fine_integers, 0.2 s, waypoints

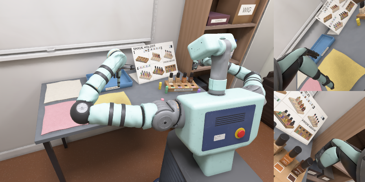R 648 -263 149, 26 -4 -97, 96 -14 26, 0, tips 22 40 71, 14 44 106, 5 37 67. L 450 364 231, 0 0 -100, -100 0 0, 81, tips 13 10 103, 18 -89 104, 3 -89 105. Base. Camera -341 476 707, 79 -23 -56, -25 -97 4
64828,-26304,14891,22176,19137,2500,0,2220,4043,7130,1421,4412,10582,464,3693,6717,45036,36386,23104,22196,-22206,-6,8060,1268,1029,10332,1784,-8899,10428,343,-8948,10526,0,0,0

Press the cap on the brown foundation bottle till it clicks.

64525,-26306,14371,22197,19153,2465,0,1790,3723,6827,1423,3975,10499,565,3650,6293,45045,36385,23097,22209,-22217,0,8060,1267,1029,10332,1784,-8899,10428,343,-8948,10526,25,62,6
